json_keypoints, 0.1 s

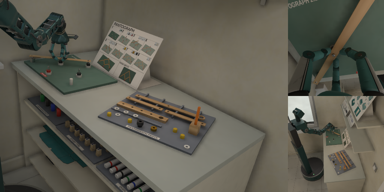R 670 48 837, 0 0 -100, -97 -23 0, 27, tips 0 -24 153, 17 10 152, -19 11 152. Base. Camera -748 -718 1393, 89 16 -43, 23 -97 12
{"arm": {"points": [669.9, 48.0, 957.2, 692.8, 53.7, 837.2, 646.9, 42.8, 837.2], "thumb": [0.0, -24.2, 152.9], "index": [16.8, 9.7, 152.2], "middle": [-19.1, 11.0, 151.5]}, "base": [0.0, 0.0, 0.000]}

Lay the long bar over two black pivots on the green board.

{"arm": {"points": [670.0, 48.0, 952.5, 685.7, 52.2, 832.6, 654.2, 44.4, 832.5], "thumb": [0.0, -17.5, 151.0], "index": [13.9, 5.8, 151.1], "middle": [-18.1, 7.5, 150.8]}, "base": [-0.3, 0.0, 0.000]}
